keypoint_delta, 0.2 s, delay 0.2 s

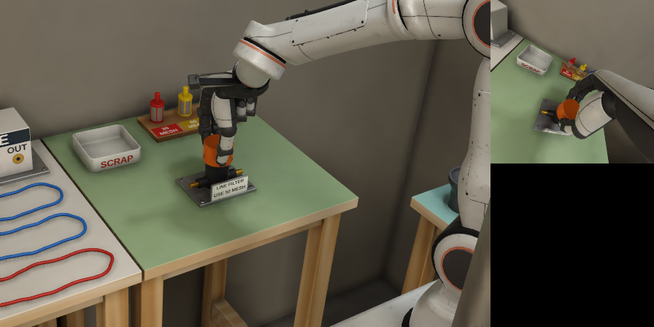R 11 777 1273, 0 100 0, -31 0 95, 51, tips 28 30 177, 36 101 179, 9 102 178, -14 60 80, -31 59 72. Camera 873, 4 54 84, 100 -8 0

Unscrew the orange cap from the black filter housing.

R503502500466499481534500517t497492500i498510499m500508500r500499505l501498505
